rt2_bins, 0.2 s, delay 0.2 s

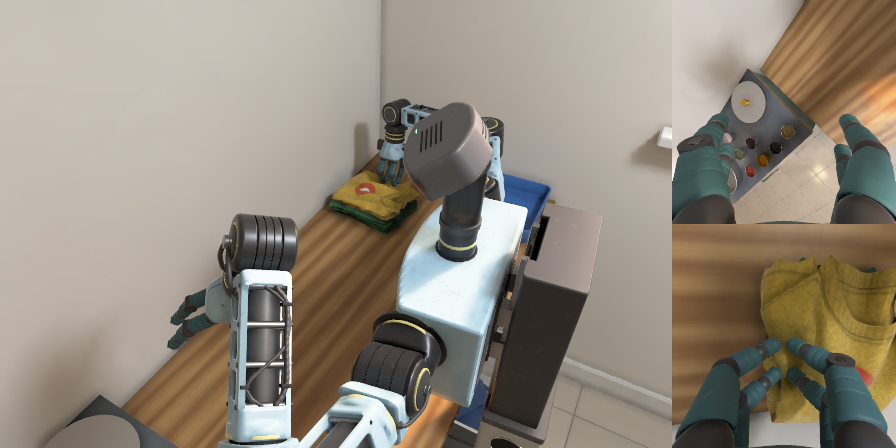R 403 -599 66, 2 13 -99, 9 99 14, 5, tips 19 -11 130, 19 10 131, -19 10 131, -19 -11 132. L 299 310 401, 42 3 -91, -75 -56 -37, 112, tips 19 66 131, 19 -66 131, -19 -66 131, -19 67 131. Base. Camera -82 653 987, 37 -68 -63, -89 -45 -4

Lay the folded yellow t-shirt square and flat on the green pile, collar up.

0 128 128 131 128 128 128 255 128 134 126 128 116 123 128 117 123 128 139 123 128 128 128 128 128 128 0 128 128 128 128 128 128 128 128 128 128 128 128 128 128 128
